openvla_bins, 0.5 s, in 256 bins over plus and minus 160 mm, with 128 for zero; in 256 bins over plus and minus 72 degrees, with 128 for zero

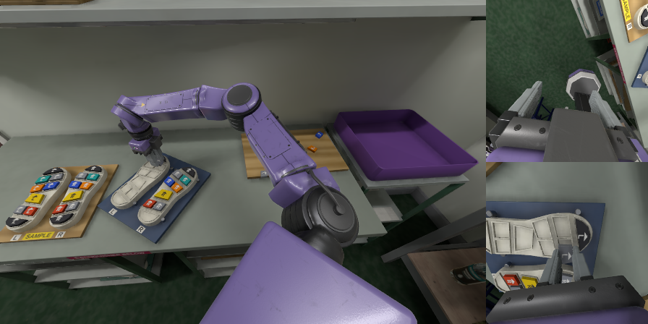R -324 -7 671, 0 66 75, 27 -72 64, 23. L -547 259 151, 0 67 75, 59 -60 54, 94. Base. Head -54 48. Camera 1416, 0 -67 -75

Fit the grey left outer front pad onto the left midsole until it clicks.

128 129 130 128 128 128 0 128 128 128 128 128 128 255 128 128 128 128 128
